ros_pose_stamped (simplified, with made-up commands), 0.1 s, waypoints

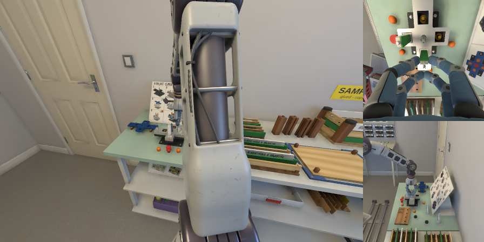R 667 -364 135, -4 -1 -100, 44 -90 -1, 13, tips 18 -13 147, 18 16 146, -18 6 146, -18 -5 146. Base. Head -52 31. Camera 295 119 511, 52 -68 -51, -79 -61 0
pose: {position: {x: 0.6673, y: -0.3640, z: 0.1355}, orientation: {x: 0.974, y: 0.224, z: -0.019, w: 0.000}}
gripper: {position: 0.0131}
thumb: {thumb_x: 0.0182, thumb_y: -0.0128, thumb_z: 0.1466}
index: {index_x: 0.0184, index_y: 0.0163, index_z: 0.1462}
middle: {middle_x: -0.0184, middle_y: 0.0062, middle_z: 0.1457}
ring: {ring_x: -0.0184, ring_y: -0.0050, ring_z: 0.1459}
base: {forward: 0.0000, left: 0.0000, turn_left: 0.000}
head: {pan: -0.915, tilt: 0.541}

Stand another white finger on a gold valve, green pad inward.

pose: {position: {x: 0.6677, y: -0.3643, z: 0.1361}, orientation: {x: 0.974, y: 0.224, z: -0.019, w: 0.001}}
gripper: {position: 0.0000}
thumb: {thumb_x: 0.0182, thumb_y: -0.0134, thumb_z: 0.1463}
index: {index_x: 0.0184, index_y: 0.0172, index_z: 0.1461}
middle: {middle_x: -0.0184, middle_y: 0.0070, middle_z: 0.1455}
ring: {ring_x: -0.0184, ring_y: -0.0057, ring_z: 0.1456}
base: {forward: 0.0000, left: 0.0000, turn_left: 0.001}
head: {pan: -0.907, tilt: 0.544}
